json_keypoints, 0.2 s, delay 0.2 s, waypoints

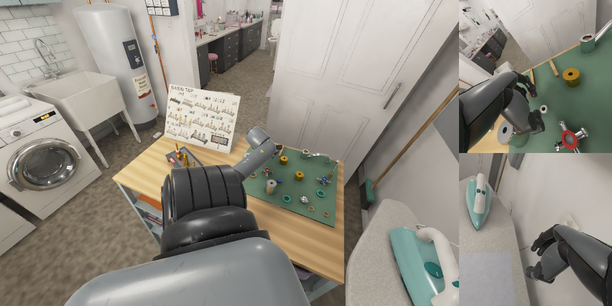R 527 -238 1109, 0 0 -100, 98 18 0, 34, tips 17 21 123, 26 72 125, 6 72 125, -15 72 121. L 377 673 926, 8 -6 -100, -45 -89 2, 16, tips 18 -24 107, 26 -69 109, 6 -44 74, -13 -40 66. Base. Head 77 43. Camera 69 81 1550, 17 72 -68, 97 -23 0
{"right": {"points": [527.0, -237.4, 1228.5, 500.4, -242.7, 1108.5, 553.6, -233.0, 1108.5], "thumb": [16.6, 21.5, 123.4], "index": [25.8, 72.1, 124.8], "middle": [5.6, 72.0, 124.5], "ring": [-14.9, 72.4, 121.0]}, "left": {"points": [367.5, 680.1, 1045.0, 369.0, 657.3, 925.8, 385.1, 689.1, 925.3], "thumb": [17.6, -24.1, 107.1], "index": [25.9, -68.5, 108.8], "middle": [5.6, -43.9, 74.5], "ring": [-13.1, -40.2, 66.2]}, "base": [0.0, 0.0, 0.000], "head": [1.339, 0.743]}

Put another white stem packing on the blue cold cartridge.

{"right": {"points": [527.9, -237.7, 1228.6, 500.1, -242.9, 1108.8, 553.8, -233.0, 1108.3], "thumb": [16.7, 21.2, 123.7], "index": [25.9, 72.5, 124.8], "middle": [5.6, 72.2, 124.1], "ring": [-15.0, 72.5, 121.0]}, "left": {"points": [367.7, 679.7, 1038.3, 369.7, 657.7, 919.2, 385.2, 688.0, 918.7], "thumb": [17.6, -26.1, 107.1], "index": [25.9, -66.5, 108.8], "middle": [5.6, -44.0, 73.7], "ring": [-13.3, -40.5, 65.1]}, "base": [0.0, 0.1, 0.000]}
